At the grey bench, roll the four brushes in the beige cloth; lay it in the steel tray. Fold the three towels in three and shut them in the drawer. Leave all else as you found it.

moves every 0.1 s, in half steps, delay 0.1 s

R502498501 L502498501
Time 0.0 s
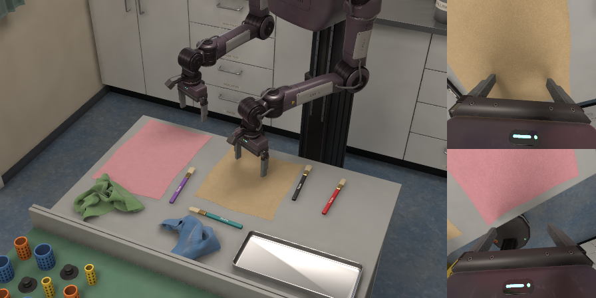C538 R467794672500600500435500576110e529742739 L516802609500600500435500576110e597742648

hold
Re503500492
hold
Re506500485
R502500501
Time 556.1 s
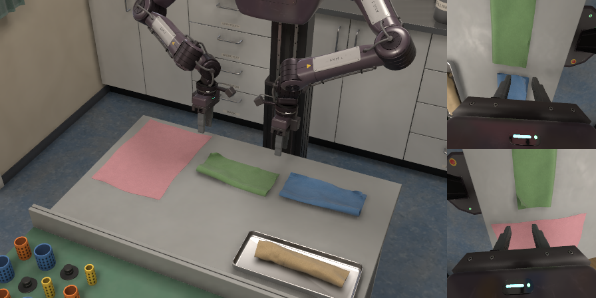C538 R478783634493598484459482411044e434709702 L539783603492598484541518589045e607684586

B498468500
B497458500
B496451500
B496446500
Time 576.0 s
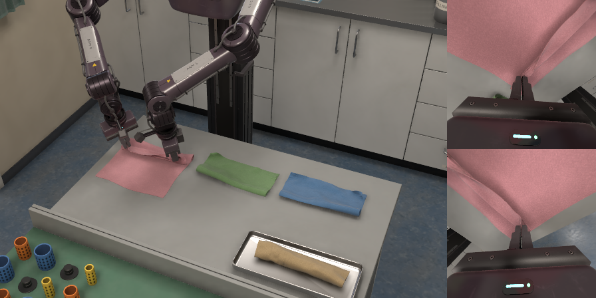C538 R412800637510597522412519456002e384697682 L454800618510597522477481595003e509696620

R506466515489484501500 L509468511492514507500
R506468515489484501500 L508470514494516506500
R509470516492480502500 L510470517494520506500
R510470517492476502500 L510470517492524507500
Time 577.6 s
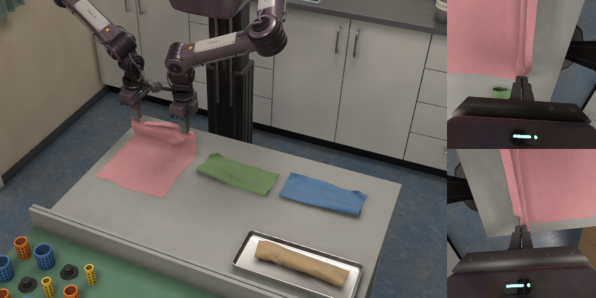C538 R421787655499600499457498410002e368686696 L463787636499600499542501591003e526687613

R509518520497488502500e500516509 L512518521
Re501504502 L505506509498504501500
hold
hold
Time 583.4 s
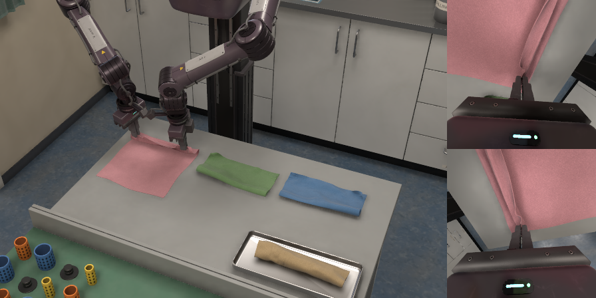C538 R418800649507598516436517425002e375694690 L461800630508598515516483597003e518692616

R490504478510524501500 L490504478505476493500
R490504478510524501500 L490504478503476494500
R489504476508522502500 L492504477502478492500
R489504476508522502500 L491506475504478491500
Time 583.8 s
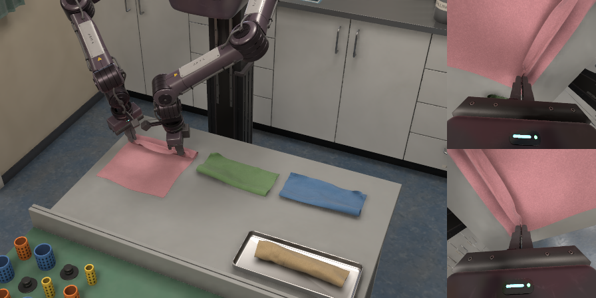C538 R415801644510597522423522440002e380695686 L458801625510597521497479598003e514693617

R489506476508522502500 L488506475502478492500
R488506475508522502500e537498463 L487506473502478492500
R489506476506520503500e538494461 L490504474502480492500
R493502483504512503500e528494476 L497502486502488495500
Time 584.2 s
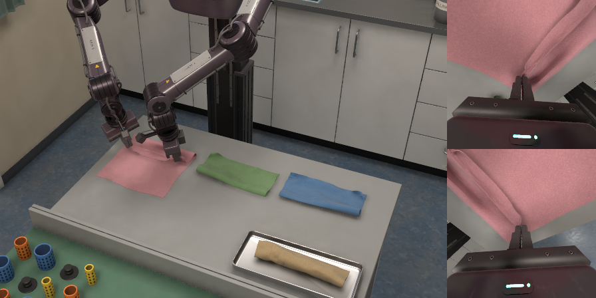C538 R413803638513596526414524455002e386696680 L455803619513596526480477595003e506695621

R498498497501504502500 L501500497500496500500
hold
hold
hold
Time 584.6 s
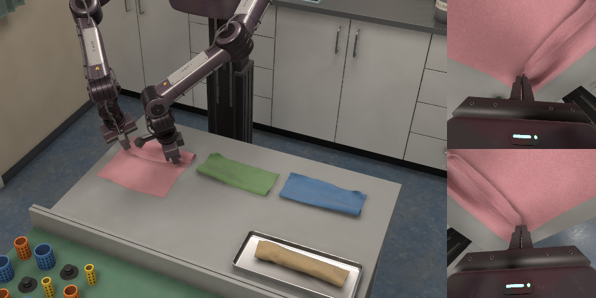C538 R412803637513596527412523458002e388695678 L455803617513596527476477594003e503696623

hold
hold
hold
R502500499501502502500 L502498499499496498500
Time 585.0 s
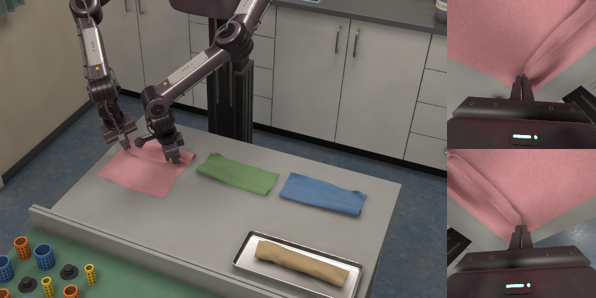C538 R412803637513596527412523458002e388695677 L455803617513596527476477594003e503696623

R503502496501506502500 L502500495499494498500
R502502495501508502500 L501502493499492498500
R499502494499508503500 L501502493499492498500
R499502494500508504500 L501500493499492498500
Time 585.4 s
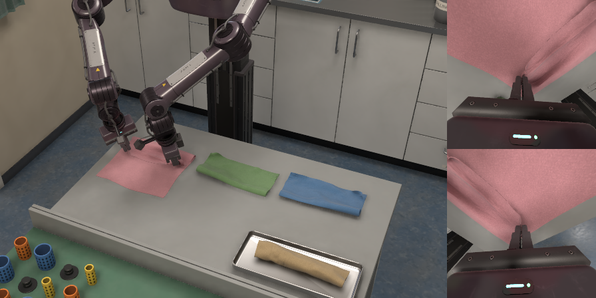C538 R412804635513595527410523462002e390696676 L454804616513596527471478593003e502696624

R502502495501506502500 L501500493497494499500
R502500499501504502500 L503500496497496499500
R501498502
hold
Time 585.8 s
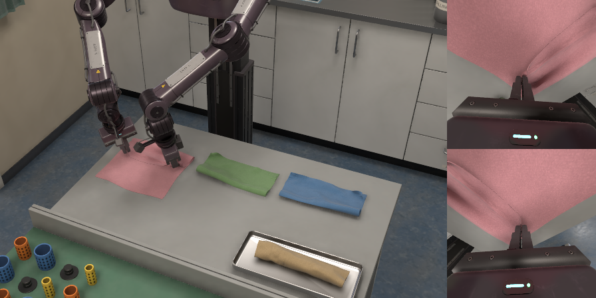C538 R412804634512596527409521465002e392696675 L454804614512596526468479592003e501697624

hold
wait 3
L504496503
hold
hold
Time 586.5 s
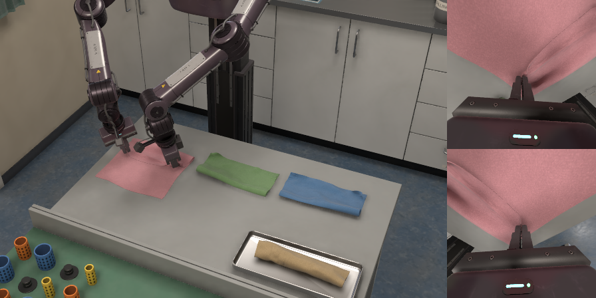C538 R412804634512596527409521465002e392696675 L454804614512596526468479592003e501697624

L505498504
R502498503500500500510 L505498504500500500510
R499498503497500502508 L504498500498500501508
R496496500494500501516 L505498497497500502516
R494496501494500501500 L505496497495500503500
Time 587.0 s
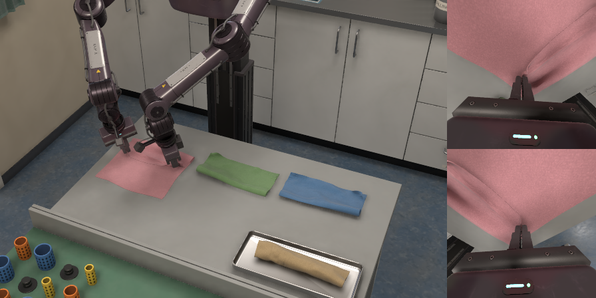C538 R412804634512596526409521465002e391696676 L454804614512596526468479592003e501697624

R496496500495500503513 L505498497495500503519
R496498500495500503500 L505498497495500503500
R497498499493500504519 L505498497495500503517
R497498499493500504500 L503498498495500503500
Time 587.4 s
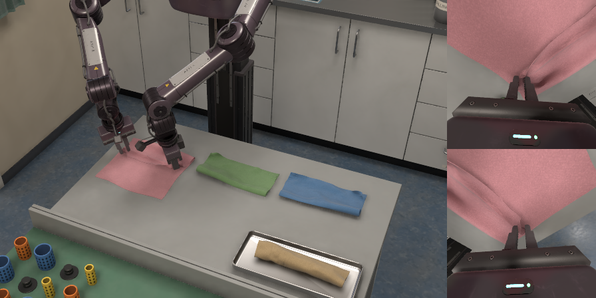C538 R410804633510597522408518464021e388695678 L455804612510597522468482593018e505696622

R496498500495500503505 L504498495495500503505
R496498500495500503500 L504498495495500503500
R496498500495500503500 L503498496494500501500
hold
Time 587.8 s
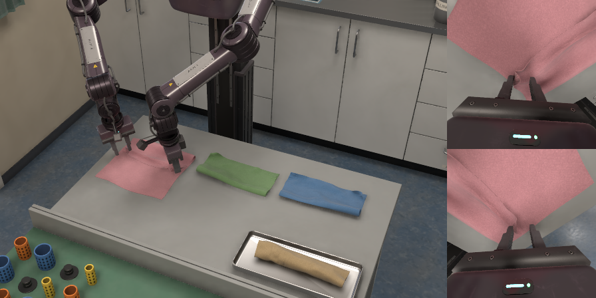C538 R409804633508598517408514464034e385695680 L455804611508598518468485594035e508696620

L503498501498500501500
L504498503
hold
hold
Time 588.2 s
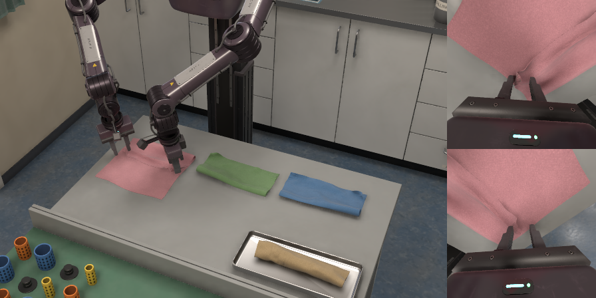C538 R408804632507598516408513463034e384695680 L455804611508598516468487594035e509695620

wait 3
R502498503
hold
hold
R495500498489502504500 L503500494490500506500
R487502493480502509500 L505500484480498509500
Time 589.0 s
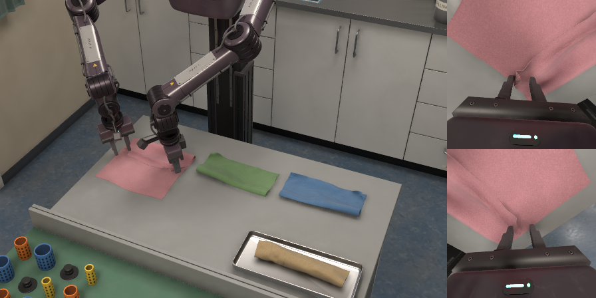C538 R408804633507598516408513463034e384695680 L455804611508598516468487594035e509695620

R483500494480502509500 L507500480480496509500e529490486
R484500493483502507500 L507500480484498509500
R482500492485502506500 L507500480488500507500
R482500492490502506500 L507500480490500506500
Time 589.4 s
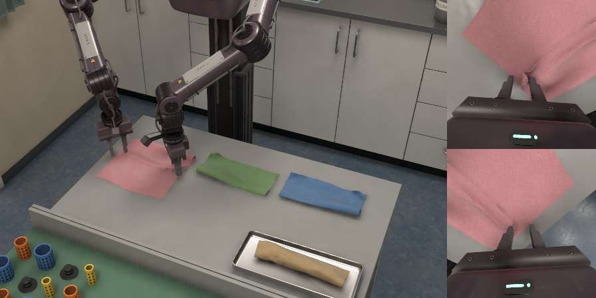C538 R405804631502600502407502464034e378694686 L456804606501600503468498595035e516694617

R482500492491500505500 L507500480490500503500
R483500491493500504500 L508500482493500504500
R481498490 L507500480
R481496490 L509498479498500501500
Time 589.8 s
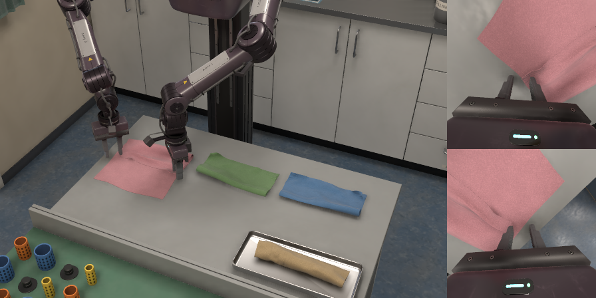C538 R401805629498600495407497464034e376694689 L457805602498600496468503595035e520693616

R483496489 L506498478
R485498490 L505498481
R491496491 L501496486
R493492492500500500503 L499492487502500499503
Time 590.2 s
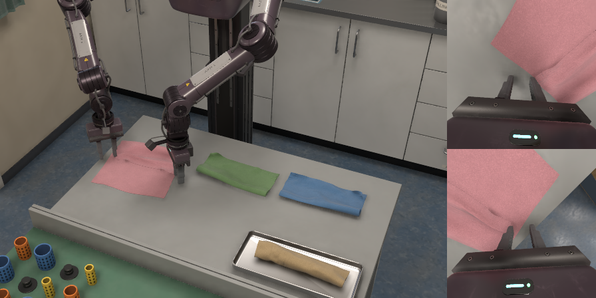C538 R397805626498600495407496465034e377694688 L458805597498600495468504595035e520693616

R495488491502500499500 L499488489502498499500
R497484490502502499504 L500484491502498499504
R500480491502502499500 L498480492
R501476493 L498476492502498499500
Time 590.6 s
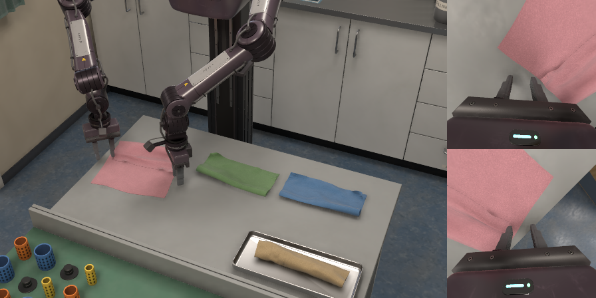C538 R395803624498600496406497465038e377693686 L458803594498600497467503594039e519692616

R501472493502502499500 L500474496
R502472495503502498500e507484484 L500472496502498499500
R502482499 L501482497
hold
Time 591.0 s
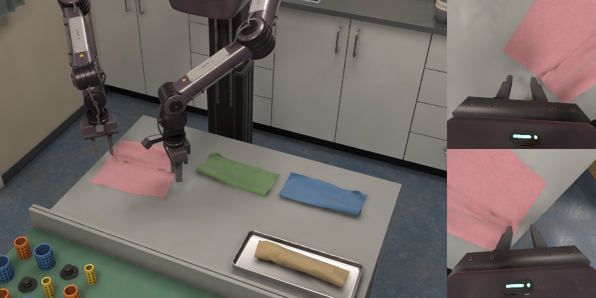C538 R395797622500600498406499466038e377690685 L457797592499600498466502594039e518689615

hold
L504498503
hold
R504498503498498501493
R516494507498496501500
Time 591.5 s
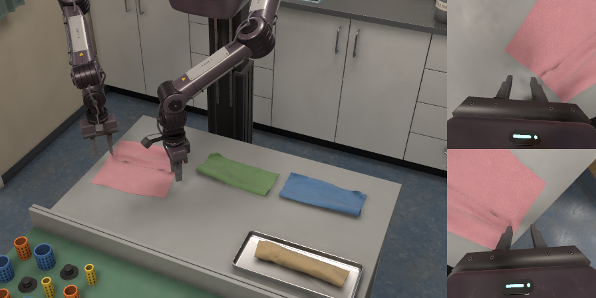C538 R395797622500600498406499466038e377689685 L457797592499600498466502594039e518689615

R527492515498492501485
R530492517497490504500
R531494519497490504488
R530496517498490501500
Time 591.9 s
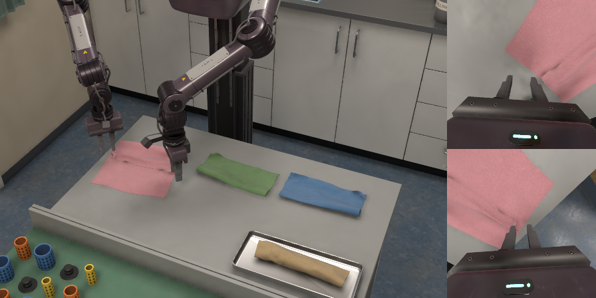C538 R399796624498600497408497461023e376689686 L457797592499600498466502594039e518689615

R530500517498490501495
R531502519498490501500
R531506519498492501500
R531512519500494500500
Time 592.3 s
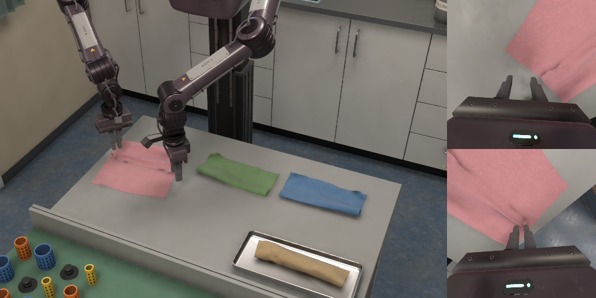C538 R406796627498600495411496454010e375689687 L457797592499600498466502594039e518689615

R529516518501496502497
R522518515501496502500
R516522512500496500500
R508528507
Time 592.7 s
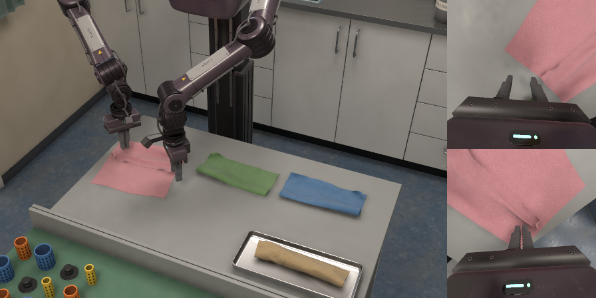C538 R412799631497600495413495451004e377692687 L457797592499600498466502594039e518689615

R504530503
R502518503
hold
R501498502
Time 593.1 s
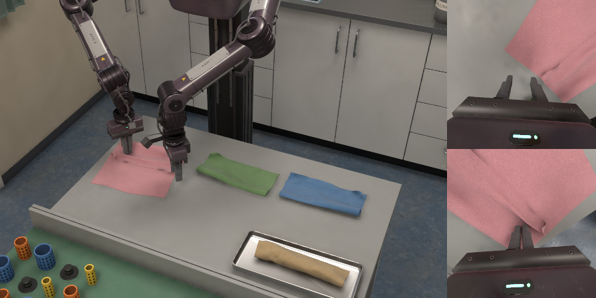C538 R413805631498600495413495450004e379695686 L457797592499600498466502594039e518689615

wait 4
R501500502
hold
R501500502
R501500502
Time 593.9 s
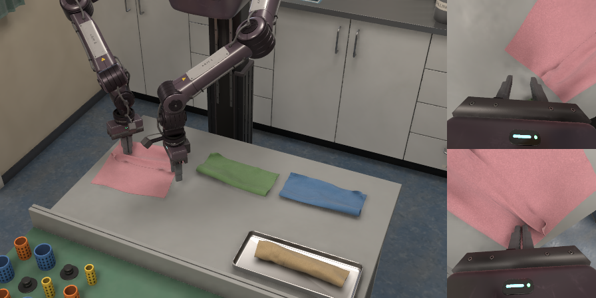C538 R413805631497600495413495450004e379695686 L457797592499600498466502594039e518689615

R501502502
hold
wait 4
R501500502
R501502502
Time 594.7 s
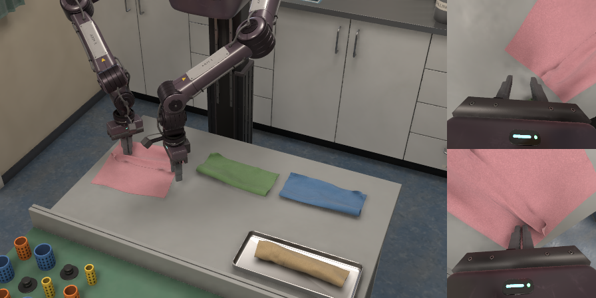C538 R413806631497600495413495450004e379695686 L457797592499600498466502594039e518689615

hold
hold
hold
R501500502500500500505
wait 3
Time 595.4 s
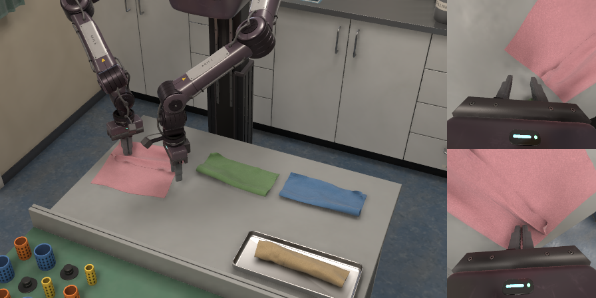C538 R413806631498600495413495450004e379695686 L457797592499600498466502594039e518689615

hold
hold
R499498503500500500506
R498500501
R496500497500500500506
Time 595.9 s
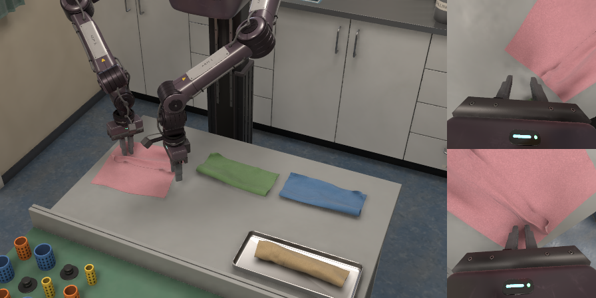C538 R413806631498600495413495450013e379695686 L457797592499600498466502594039e518689615

R495500498
R495502498498500501505
R495500498
R496500500500500500505
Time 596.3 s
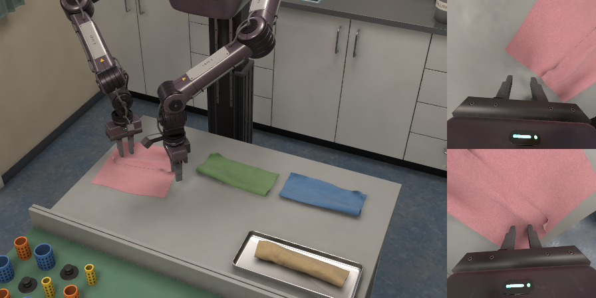C538 R412806631498600495414496450025e379695686 L457797592499600498466502594039e518689615

R495502498
R495502498500500500505
R495500498
R495502498499500503505
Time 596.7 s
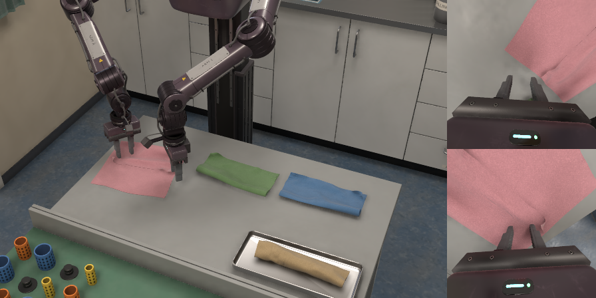C538 R411806630498600495414496450035e379695686 L457797592499600498466502594039e518689615

R495502498
R495502498498500501505
R495500498
R495502498500500500505
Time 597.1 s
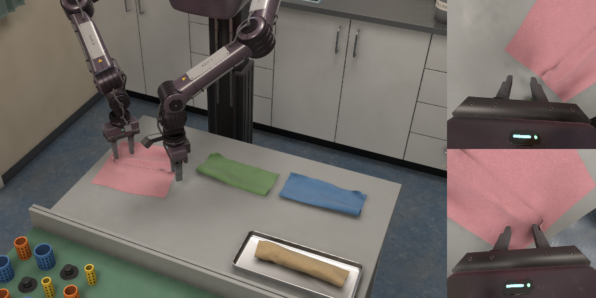C538 R410806630498600495414496450045e379695686 L457797592499600498466502594039e518689615

R493502499
R495502498498500501505
R494502497
R495502498499500503505
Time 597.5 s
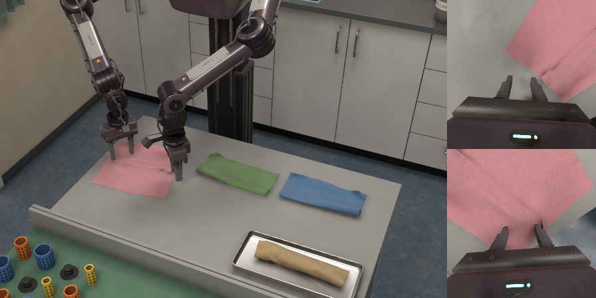C538 R408806629498600495414496450055e379695686 L457797592499600498466502594039e518689615

R493502499
R495502498498500501505 L501498502
R492502498
R495502498
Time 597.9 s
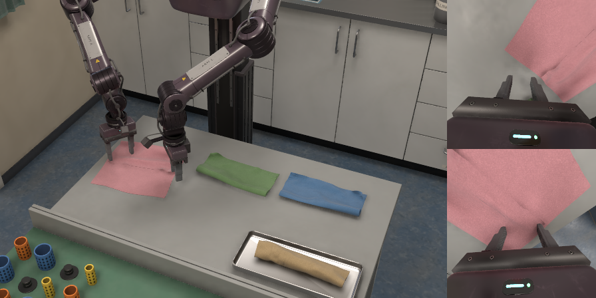C538 R407806628498600495414496450066e379695686 L457797592499600498466502594039e518689615

R495500498
R495500498
hold
R498502501
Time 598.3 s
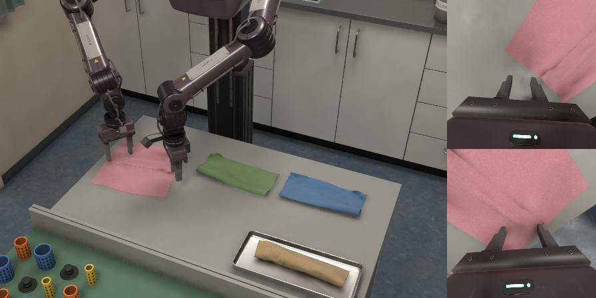C538 R406806628498600495414496450066e379695686 L457797592499600498466502594039e518689615

hold
hold
R497484499499502503497 L494500497502498499500
R494468494499502503504 L485500490503496501503
R492466482501502502506 L482498492501496502500
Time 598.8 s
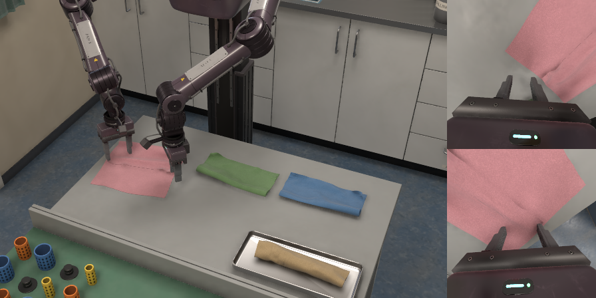C538 R406804627497600495413495450066e378694686 L456797591499600499465501594039e517689615

R488474475502502499490 L484496493500496500504
R486478467 L487496493500496500500
R482480460500500500493 L489498492498496501506
R483484457 L489500492498496501500
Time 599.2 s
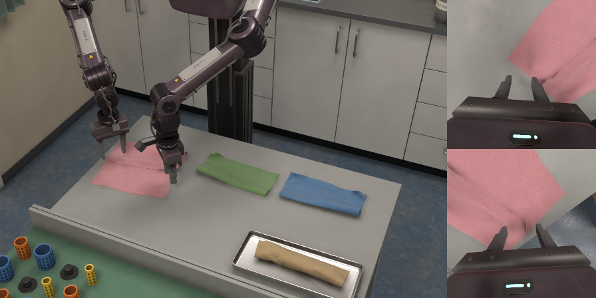C538 R402798621498600496413496451060e379691684 L452797589499600499462500592045e512690616

R480490456502502499496 L488498491500496500500
R481496458 L488500491500496500500
R485498460500502500497 L488502491500494500500
R486502462501502502500 L488504491500494500500
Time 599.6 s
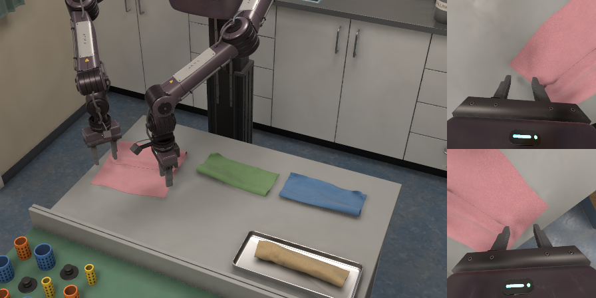C538 R398797611498600497412497452048e385691677 L449797586499600499459500591045e507691618

R487504464503502501496 L489506492500496500500
R490506469502502499500 L492508493500496500500
R492514482502504499500 L493508495500496500500
R493512483e613524465 L494504497498496501500
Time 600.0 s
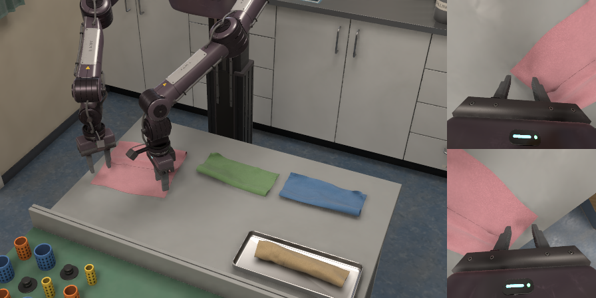C538 R395799602499600499411498454044e398693670 L446799584499600500455500589045e500693623

R497496483498500501500e592516476 L498500501
Re545508491
hold
hold
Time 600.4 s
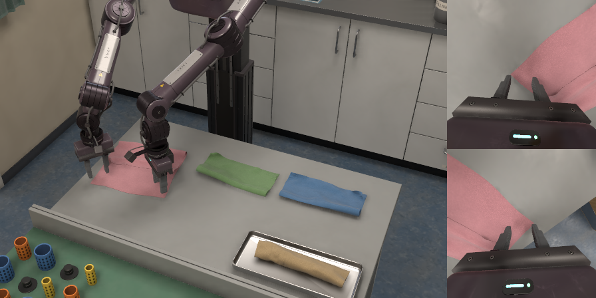C538 R394800598499600499411498454044e415696665 L445800583499600499454500589045e496694626

hold
hold
hold
L507496508
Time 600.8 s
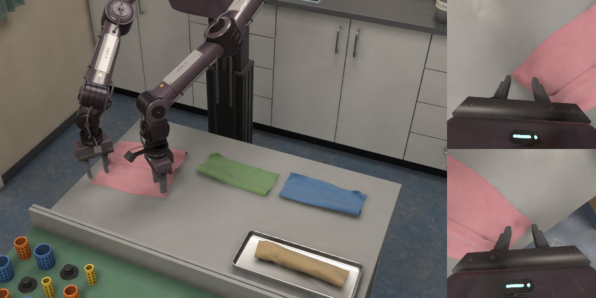C538 R394800599499600499411498454044e415696665 L445800583499600499454500589045e496694625

L506496510
hold
hold
R500502509 L505504504
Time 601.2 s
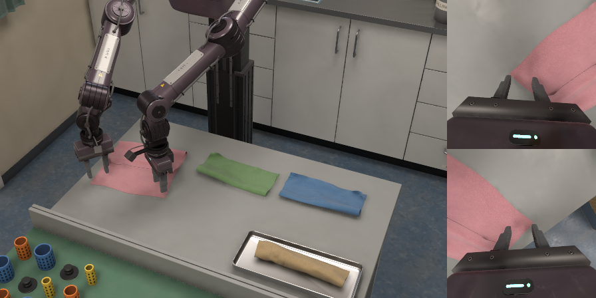C538 R394800599499600499411498454044e415696665 L445800584499600499454500589045e497694625

R500508509 L505512504
R503510510497500499500 L503516505499500498500
R503512510e496506505 L503512505
R501514511e499506507 L501510506498498501500
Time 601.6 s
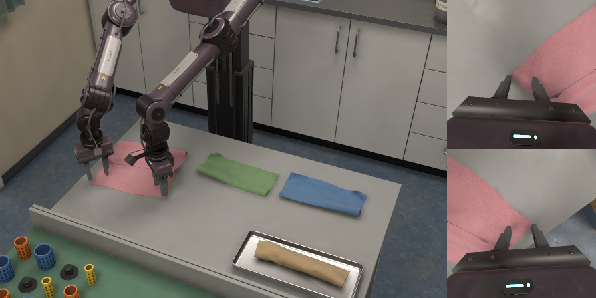C538 R394803598499600498411498454044e415697665 L445803583500600499454501589045e492696629

R501512511e507510508 L505510504
R502504508e508508507 L504504507500500500500
R504498507500500500500e504504503
L508494507
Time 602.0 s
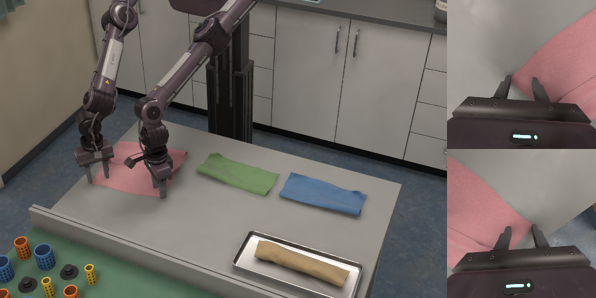C538 R393806599499600498411498454044e415699666 L444806583499600499454501589045e487699635

R502494508
hold
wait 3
R503496510 L507496508
R503500510 L507498508
